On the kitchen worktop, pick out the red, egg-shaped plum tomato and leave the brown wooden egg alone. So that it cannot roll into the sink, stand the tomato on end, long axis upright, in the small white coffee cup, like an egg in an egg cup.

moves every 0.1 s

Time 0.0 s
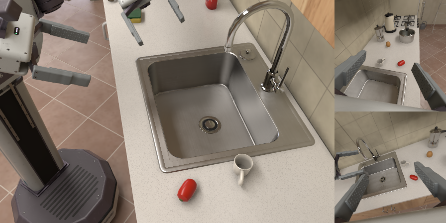C550 R462594363588544518516507402104e356570307 L496611407546539420413534466104e477601518

R498499500 L498499500500500500494
L498501497500501502500
L498505491501503504490
L498510484502505508500
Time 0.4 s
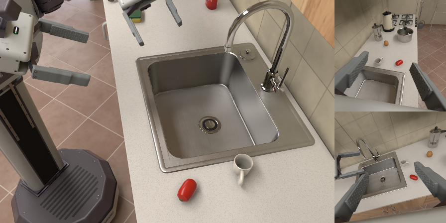C550 R461594363588544518516507402104e356570307 L495612404543541420410531468092e478601517

L498514478503506511493
L498518473504508514500
L498521468505509515492
L499523465504510516500
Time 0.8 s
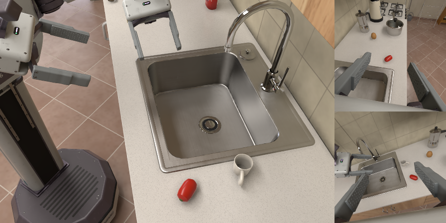C550 R462594363588544518516507402104e356570307 L495620393524553419403514480079e483602509

L500526463503510517500
L502529462502511517500
L505531461502511517500
L509534461501511516500
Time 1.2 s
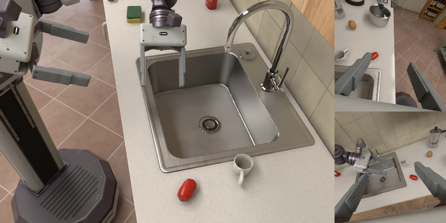C550 R461594362588544518516507402104e356570307 L497632377497559420401490496080e490607494

L511537463500510514500
L514540465500509512500
L516541469499508509500
L519543473498508506500
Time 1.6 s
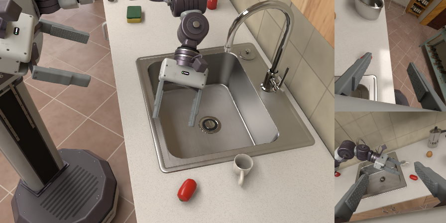C550 R462594362588544518516507402104e355570307 L503649363477557421404474509080e494615478

L520545477498508503500
L521547481498508500500
L521548484498509497500
L520549489498512493500
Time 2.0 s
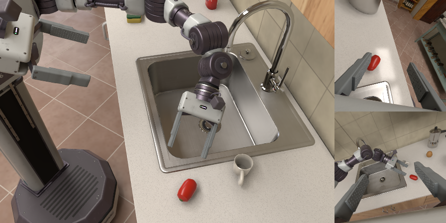C550 R461594362588544518516507402104e355570307 L511666355468555423406473521080e494622461

L518546493498514489500
L515540497498515487500
L511531499499514487500
L506522501499513488500
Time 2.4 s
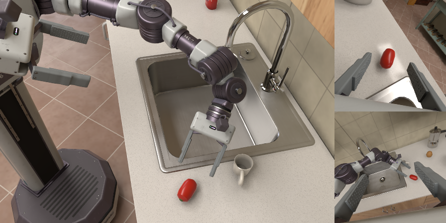C550 R461594362588544518516507402104e355570307 L518685353460559430410491543080e489624441

L502514502500511490500
L500509503500508492500
L499505503500506494500
hold
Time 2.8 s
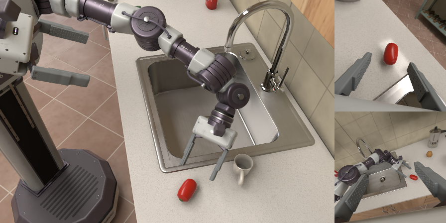C550 R461594362588544518516507402104e355570307 L519688353458563434415500553080e486626433

L497500502500501499500
hold
hold
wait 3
L496498503
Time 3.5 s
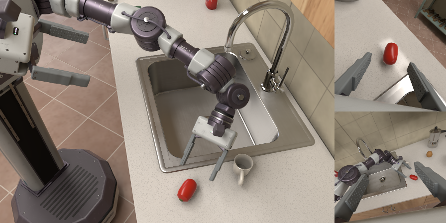C550 R461594362588544518516507402104e355570307 L519689353458563434415500553080e486626433

hold
L496498503
hold
hold
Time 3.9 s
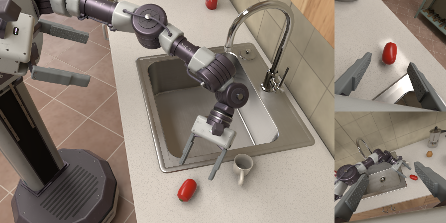C550 R461594362588544518516507402104e355570307 L518688354458563434415500553080e487625434

L498499502
L498500501500500500492
L497504500
L495509497500500500477
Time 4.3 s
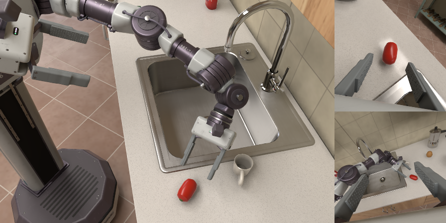C550 R461594362588544518516507402104e355570307 L518690353458563434415500553068e487626434

L494513495
L494516494500501500500
L493516494
L492516494
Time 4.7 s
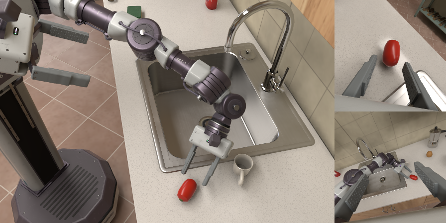C550 R461594362588544518516507402104e355570307 L516696350457563435416500554056e483632428

L494512495
L494510497
L495506498
L496504500
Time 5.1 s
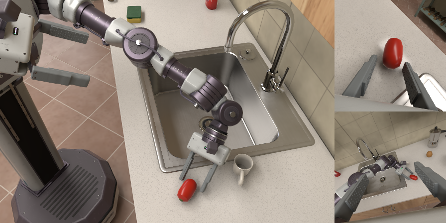C550 R461594362588544518516507402104e355570307 L515701348458563435416500554056e481637425

hold
L497499502
hold
L496498503500500500479
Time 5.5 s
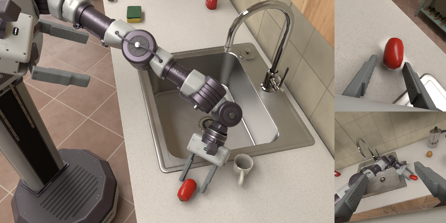C550 R461594362588544518516507402104e355570307 L515701348458563435416500554056e480638425

hold
hold
L497498502
hold
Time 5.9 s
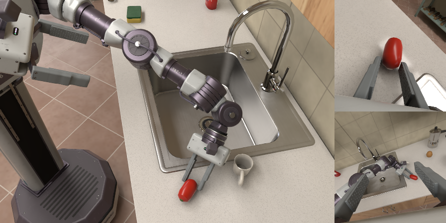C550 R461594362588544518516507402104e355570307 L515701348458563435416500554038e480638425

hold
hold
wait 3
L496498503
hold
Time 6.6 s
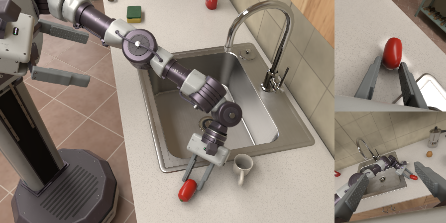C550 R461594362588544518516507402104e355570307 L515701348458563435416499554037e480638425

L496497503
hold
hold
hold
L498493503
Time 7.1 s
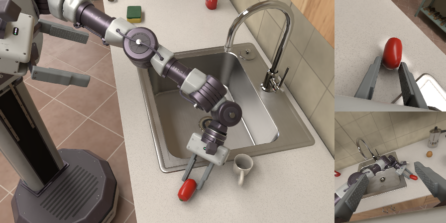C550 R461594362588544518516507402104e355570307 L515701348458563435416499554037e481637425

L498487503500499500500
L498482503501496502500e511482513
L497481504503493504500e512480517
L497481505505489507500e511482517
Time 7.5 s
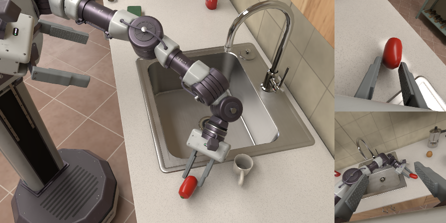C550 R461594362588544518516507402104e355570307 L515695348459563434413496550037e485630431

L497482505505487508500e508487515
L498484505506486509500e507490515
L498484505506485510500e506493516
L499484505507484511500e506494514
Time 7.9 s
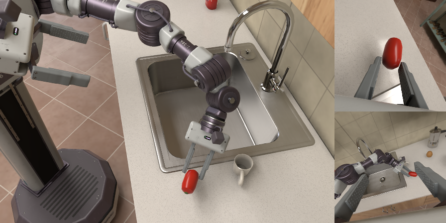C550 R461594362588544518516507402104e355570307 L515690350464564432407484534037e489625439

L499485505506484511500e504497513
L500486505506484511500
L500486504505483511500
L500487504505484511500
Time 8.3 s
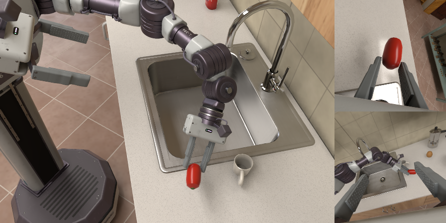C550 R461594362588544518516507402104e355570307 L515684351470565431406467510037e491624446

L501487504505484511500
L502487503505484511500
L502489504505483511500
L503489504504484511500
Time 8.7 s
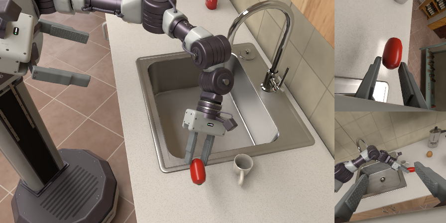C550 R461594362588544518516507402104e355570307 L517679352477567429414452482037e492624451

L504489504503484511500
L504489503503484511500
L504490503504483511500
L504490503504483511500
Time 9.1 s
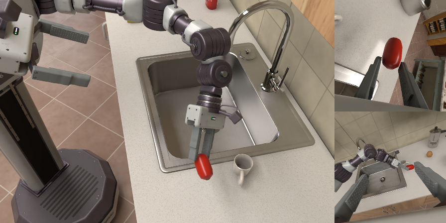C550 R461594362588544518516507402104e355570307 L519675353484568428429441461037e493624454

L504491502503483511500
L505491502502484511500
L506492503502484512500
L507492503502483511500
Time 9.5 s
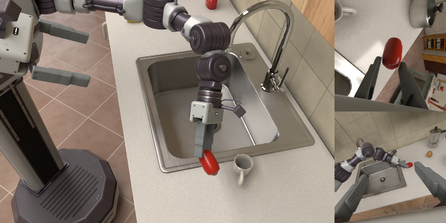C550 R461594362588544518516507402104e355570307 L522671354489569428451433444037e493624455

L507493502502483511500
L506493502502483511500
L507493502502483511500
L507493502501483511500
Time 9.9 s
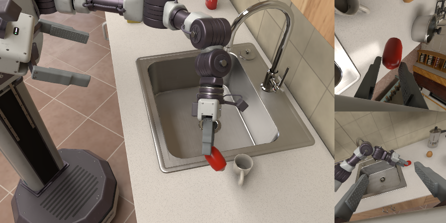C550 R461594362588544518516507402104e355570307 L525669355496570428477430433037e493624455

L508494502501483511500
L508495502501483511500
L508495502501483511500
L508495503500483511500
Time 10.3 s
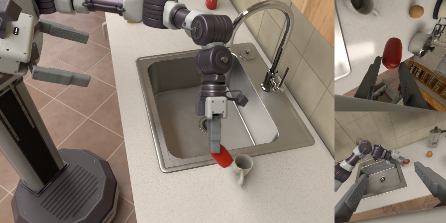C550 R461594362588544518516507402104e355570307 L529667355502571430506430429037e493624454

L509496503500483511500
L509497503500483511500
L509497502500483510500
L509497502500483510500
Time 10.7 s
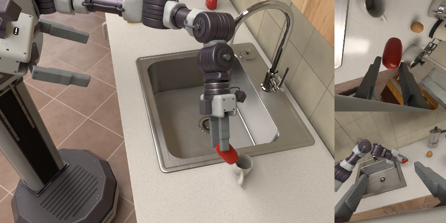C550 R461594362588544518516507402104e355570307 L533666356508572431533433434037e493624453

L509497502499483511500
L509498502499483511500
L509499502499482510500
L509498502499483510500
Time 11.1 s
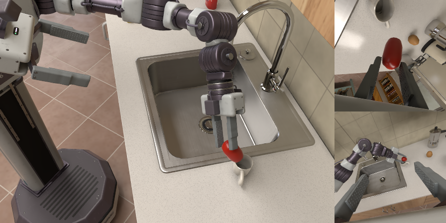C550 R461594362588544518516507402104e355570307 L537666356512573433555439444037e492624451

L509499503498483510500
L510499503498483510500
L509501503498482510500
L509500503498482510500
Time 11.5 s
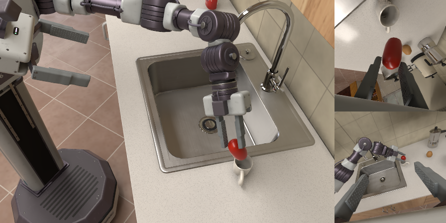C550 R461594362588544518516507402104e355570307 L542666357519574435578449464037e492624449

L509501503498482510500
L508501503497483510500
L508502503497483510500
L508502503497482510500
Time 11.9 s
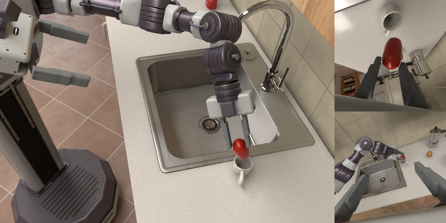C550 R461594362588544518516507402104e355570307 L546667357523575438591461486037e491624447

L508502503497482509500
L507503503497482509500
L507503503496483509500
L506503503496483509500
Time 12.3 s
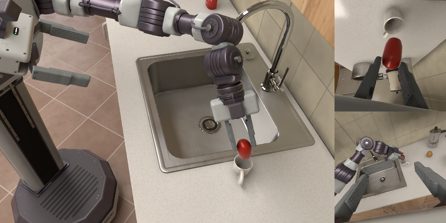C550 R461594362588544518516507402104e355570307 L550668358528576441596473511037e491625445

L506504504496482509500
L505504504496482509500
L505504504496482509500
L504504503496484508500
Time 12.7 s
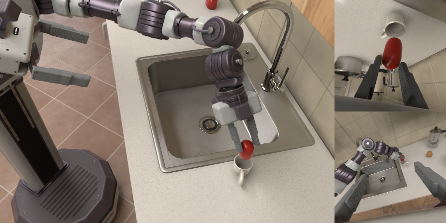C550 R461594362588544518516507402104e355570307 L553670359532577445592488537037e490626443

L503504503496486507500
L502504503497488506500
L501504503498490505500
L500504502498493503500
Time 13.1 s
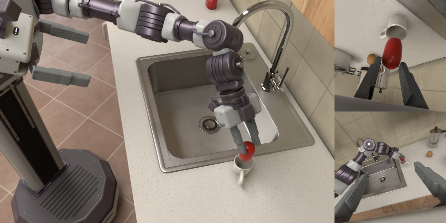C550 R461594362588544518516507402104e355570307 L555673360535578448585498553037e489627442

L500504502498495502500
L499502502
hold
hold
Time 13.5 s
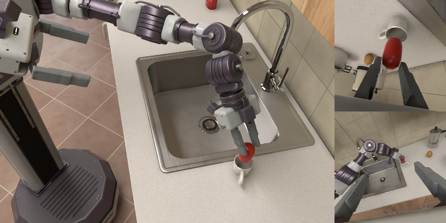C550 R461594362588544518516507402104e355570307 L555674360536578448583500556037e489629442

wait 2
L499500500
hold
L499500500
hold
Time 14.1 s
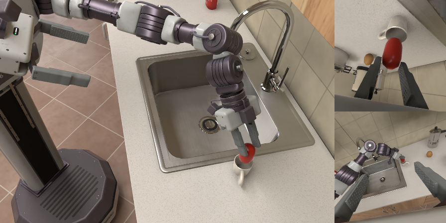C550 R461594362588544518516507402104e355570307 L556675360536578448583500556037e489628442

hold
L498498501
hold
L498501502
L498504502
L498507503
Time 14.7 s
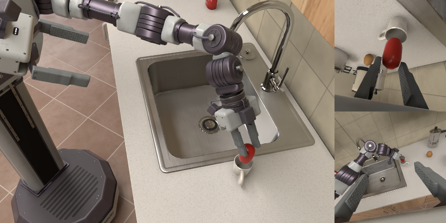C550 R461594362588544518516507402104e355570307 L555675360536578448583500556037e489629442

L498510502
L498514502
L499517501
L499518502
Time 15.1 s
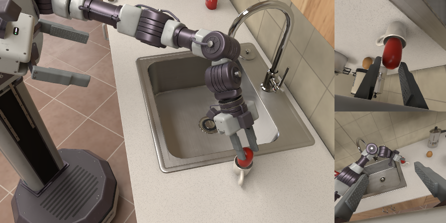C550 R461594362588544518516507402104e355570307 L556681360536578448583500556037e489633442

L498517501
L498514501
L498511501
L498507502
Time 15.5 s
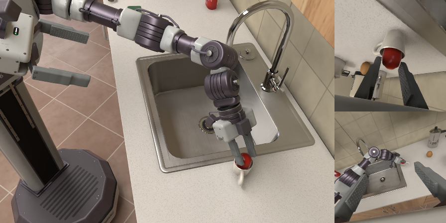C550 R461594362588544518516507402104e355570307 L556688360535578448583500556037e488636443

L498504501
L498502501
hold
hold
